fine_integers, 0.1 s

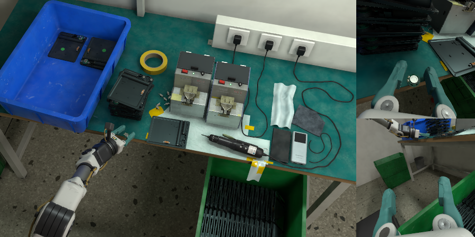R 343 -363 -16, 52 85 -7, 85 -52 4, 72. L 708 42 18, 86 -38 -34, -42 -91 -6, 30. Camera -16 -225 1328, 53 6 -84, 19 -98 5
34341,-36289,-1633,-16563,-9750,-15832,7200,70759,4156,1810,23546,-5660,16702,3000

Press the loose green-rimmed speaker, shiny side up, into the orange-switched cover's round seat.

34347,-36300,-1650,-16569,-9762,-15835,7200,70497,4264,1759,22280,-7475,16673,3000
